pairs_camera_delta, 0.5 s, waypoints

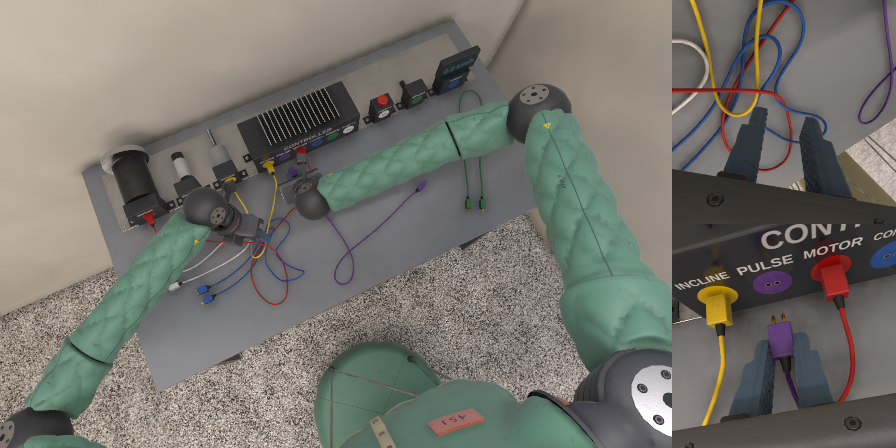R -116 -134 1173, -30 -39 87, 90 -41 13, 17. L -192 34 1060, 38 32 87, 91 6 -42, 28. Base. Camera 1141, 1 -27 -96

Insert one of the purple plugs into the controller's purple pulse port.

R: position x=-8 y=-13 z=+11 rotation rx=-0.1 ry=+0.3 rz=+0.0 grip=-17 | L: position x=+1 y=-1 z=+0 rotation rx=-0.1 ry=+0.0 rz=+0.0 | base forward=+0 left=+0 turn_left=+0.1
